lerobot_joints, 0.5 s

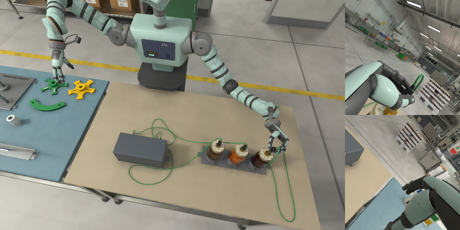R joints 24 126 -1 116 128 -67 52, 420 -359 317, 0 0 -100, 100 0 0, 81, tips 13 -10 103, 18 89 104, 3 90 105. L joints 21 42 37 77 83 -41 55, 570 601 204, 87 -49 -5, -49 -87 -5, 13, tips 12 -24 105, 18 -49 106, 3 -49 105. Torso joints 262. Base. Camera 936 216 916, -54 -8 -84, -17 99 1
{"right_j1.pos": 23.7, "right_j2.pos": 125.8, "right_j3.pos": -1.0, "right_j4.pos": 116.2, "right_j5.pos": 128.2, "right_j6.pos": -67.2, "right_j7.pos": 51.6, "right_grip.pos": 100, "right_thumb_x.pos": 12.6, "right_thumb_y.pos": -10.3, "right_thumb_z.pos": 103.3, "right_index_x.pos": 17.8, "right_index_y.pos": 89.0, "right_index_z.pos": 104.3, "right_middle_x.pos": 3.4, "right_middle_y.pos": 89.6, "right_middle_z.pos": 105.3, "left_j1.pos": 21.4, "left_j2.pos": 42.3, "left_j3.pos": 36.5, "left_j4.pos": 77.5, "left_j5.pos": 83.1, "left_j6.pos": -41.4, "left_j7.pos": 54.8, "left_grip.pos": 16, "left_thumb_x.pos": 12.3, "left_thumb_y.pos": -23.8, "left_thumb_z.pos": 104.8, "left_index_x.pos": 17.9, "left_index_y.pos": -49.1, "left_index_z.pos": 105.9, "left_middle_x.pos": 3.1, "left_middle_y.pos": -49.2, "left_middle_z.pos": 105.0, "t1.pos": 261.7, "forward.pos": 0.0, "left.pos": 0.0, "turn_left.pos": 0.0}

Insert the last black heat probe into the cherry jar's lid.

{"right_j1.pos": 23.8, "right_j2.pos": 125.8, "right_j3.pos": -1.1, "right_j4.pos": 116.2, "right_j5.pos": 128.2, "right_j6.pos": -67.2, "right_j7.pos": 51.7, "right_grip.pos": 100, "right_thumb_x.pos": 12.6, "right_thumb_y.pos": -10.3, "right_thumb_z.pos": 103.3, "right_index_x.pos": 17.8, "right_index_y.pos": 89.0, "right_index_z.pos": 104.3, "right_middle_x.pos": 3.4, "right_middle_y.pos": 89.6, "right_middle_z.pos": 105.3, "left_j1.pos": 21.5, "left_j2.pos": 52.3, "left_j3.pos": 29.4, "left_j4.pos": 83.8, "left_j5.pos": 63.8, "left_j6.pos": -55.4, "left_j7.pos": 71.1, "left_grip.pos": 30, "left_thumb_x.pos": 13.1, "left_thumb_y.pos": -19.4, "left_thumb_z.pos": 103.8, "left_index_x.pos": 17.8, "left_index_y.pos": -56.2, "left_index_z.pos": 105.9, "left_middle_x.pos": 3.2, "left_middle_y.pos": -55.7, "left_middle_z.pos": 105.1, "t1.pos": 261.7, "forward.pos": 0.0, "left.pos": 0.0, "turn_left.pos": 0.0}
